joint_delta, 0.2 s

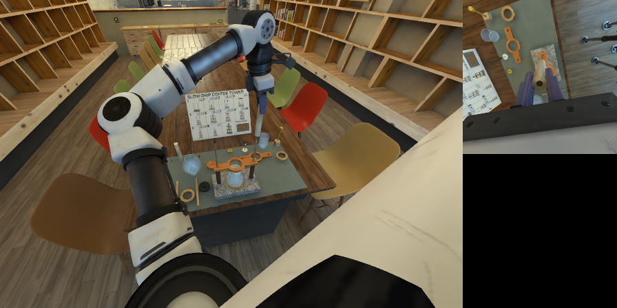R joints -3 108 72 86 69 99 22, 605 -393 1174, -6 -17 -98, -93 37 0, 20. Torso joints 670. Base. Head -32 46. Camera 238 -42 1463, 59 -37 -72, -53 -85 0

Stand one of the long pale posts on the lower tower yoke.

R492481514525514479494480
